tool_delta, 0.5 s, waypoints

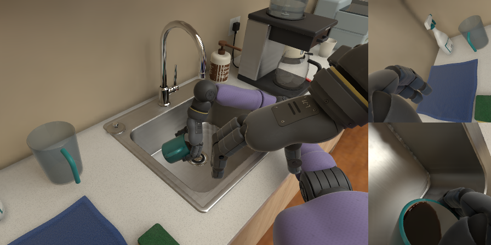R 14 600 623, -63 76 17, 36 48 -80, 72, tips 18 1 106, 26 88 106, 7 88 106. L 103 252 227, 0 100 0, 100 0 0, 83, tips 17 11 104, 26 -92 107, 7 -92 107. Camera 789, 2 63 78, 100 -3 0

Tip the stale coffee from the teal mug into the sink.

R505505505512487501485t502537496i500470499m500483501 L499500500500500500500
